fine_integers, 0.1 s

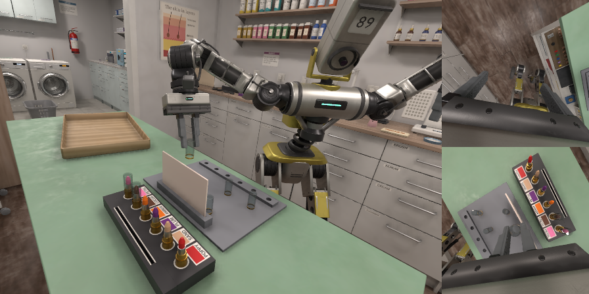R 352 -483 191, 32 15 -94, 40 -92 -1, 21. L 337 222 305, 0 0 -100, 0 -100 0, 110. Base. Camera 884 -457 398, -92 9 -37, 6 99 9
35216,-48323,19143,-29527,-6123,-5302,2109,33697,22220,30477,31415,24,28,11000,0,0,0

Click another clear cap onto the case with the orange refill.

38858,-51787,19054,-30234,-4393,-5063,10,33717,22218,30470,31414,26,8,11000,3,5,2
